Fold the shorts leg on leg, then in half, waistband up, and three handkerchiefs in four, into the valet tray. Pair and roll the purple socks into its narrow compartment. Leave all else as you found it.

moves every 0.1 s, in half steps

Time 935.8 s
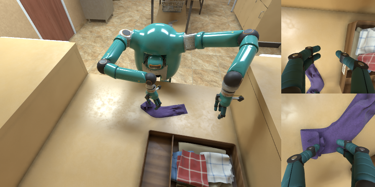C550 R515707396510599490572486432044t500469646i512530646m488530646e441645427 L604681362504599487479488403039t500529646i512472647m488472647e641610432

R479462519479500476500t500496500i500504500m500503500
R467468530477500475500
R459476537479500476500
R454486542480500478500
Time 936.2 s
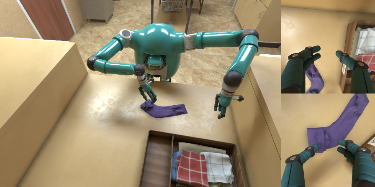C550 R508700402527593474567462436049t500466646i512533646m488532646e423646436 L604681362504599487479488403039t500529646i512472647m488472647e641610432

R457492541483500480500e420504565
R473496527488500487500
hold
hold
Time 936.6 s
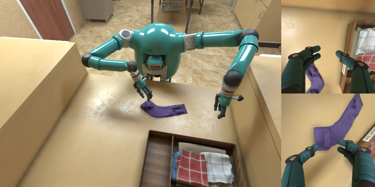C550 R503699406534588467564453440050t500466646i512533646m488532646e411646446 L604680362504599487479488403039t500529646i512472647m488472647e641610432

hold
hold
R499500502
hold
